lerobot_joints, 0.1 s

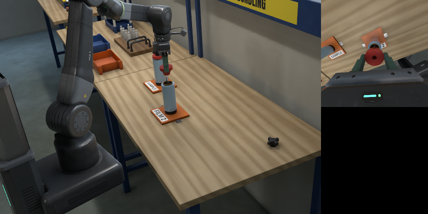R joints -20 33 78 0 70 53, 562 119 236, 0 0 -100, -54 -84 0, 55. Torso joints 445. Base. Camera -306 -1178 901, 47 74 -48, 81 -58 -11
{"j1.pos": -20.4, "j2.pos": 33.0, "j3.pos": 77.6, "j4.pos": 0.3, "j5.pos": 69.6, "j6.pos": 52.8, "grip.pos": 50, "t1.pos": 445.0, "forward.pos": 0.0, "left.pos": 0.0, "turn_left.pos": 0.0}

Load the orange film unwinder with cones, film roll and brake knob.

{"j1.pos": -20.5, "j2.pos": 33.8, "j3.pos": 78.8, "j4.pos": 0.3, "j5.pos": 67.6, "j6.pos": 52.8, "grip.pos": 43, "t1.pos": 445.0, "forward.pos": -0.2, "left.pos": 0.1, "turn_left.pos": 0.0}
